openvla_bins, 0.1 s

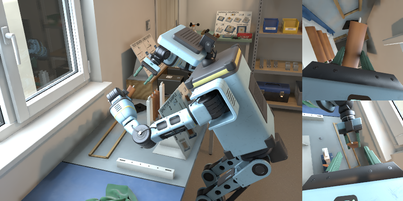R -63 -128 1712, -64 77 -7, -77 -62 16, 68. L -146 -19 1734, 20 2 98, -75 -63 17, 46. Base. Camera 914, -3 -91 -42

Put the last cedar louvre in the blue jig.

127 129 128 128 128 128 157 128 128 128 128 128 128 80 128 128 128
